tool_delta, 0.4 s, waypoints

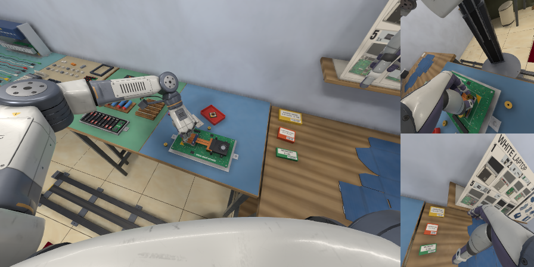R 416 198 325, 0 100 0, 73 0 68, 96, tips 15 -12 123, 21 106 124, 4 106 125, -13 107 122, -28 104 102. L -71 505 347, 1 100 0, -58 0 81, 3, tips 15 -35 125, 15 -60 126, 7 -45 62, -10 -43 56, -22 -42 51. Base. Head -5 54. Camera 565, 0 81 59, 100 0 0

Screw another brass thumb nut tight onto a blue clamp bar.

R500500500 L502499501500501618497t502489496i502513496m500500500r500500500l500500500 B500500500
